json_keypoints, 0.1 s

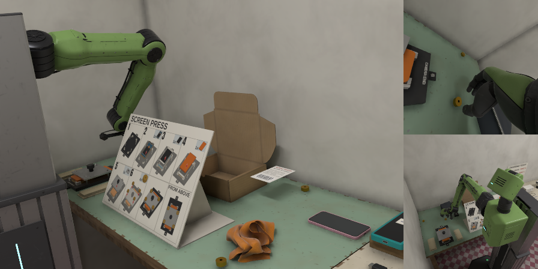R 313 -537 57, -9 -32 -94, 84 -53 10, 33, tips 15 23 125, 24 71 126, 6 71 126, -10 40 66. Base. Camera -1120 67 528, 82 -50 -26, -54 -83 -10
{"arm": {"points": [323.6, -497.9, 170.3, 291.0, -522.7, 54.5, 335.6, -550.5, 59.9], "thumb": [15.0, 23.1, 124.7], "index": [23.6, 71.0, 125.8], "middle": [5.9, 70.7, 125.6], "ring": [-9.9, 40.2, 66.1]}, "base": [0.0, 0.0, 0.000]}

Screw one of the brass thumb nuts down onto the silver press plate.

{"arm": {"points": [323.7, -498.0, 170.1, 291.2, -523.1, 54.3, 335.6, -550.8, 59.8], "thumb": [15.3, 23.4, 124.3], "index": [23.6, 70.3, 125.6], "middle": [5.9, 70.4, 125.3], "ring": [-9.9, 40.2, 66.4]}, "base": [-0.1, 0.0, 0.000]}
